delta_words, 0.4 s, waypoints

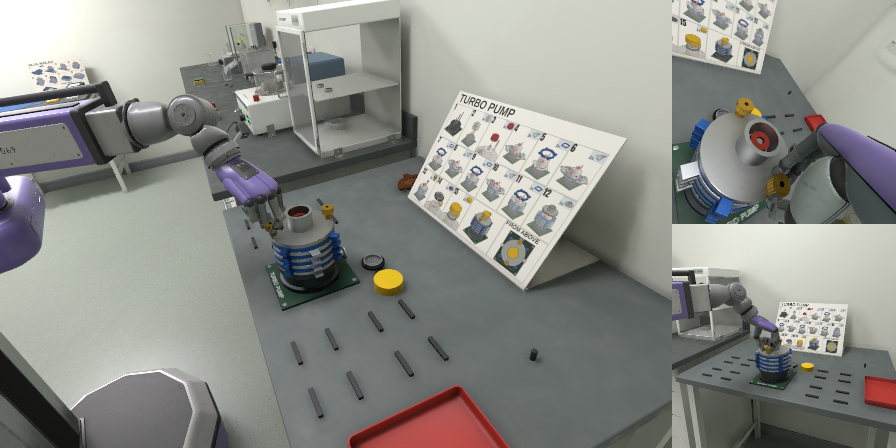R -165 363 585, -1 100 1, 83 1 -55, 16, tips 15 32 121, 24 64 123, 6 63 122, -9 31 77, -18 32 68. Base. Camera 516, -6 54 84, 99 11 0

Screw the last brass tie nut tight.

R right 2 tipnear 1 cw 50 close 16t506533482i496480492m499483491r500498494l502498493 B500500500
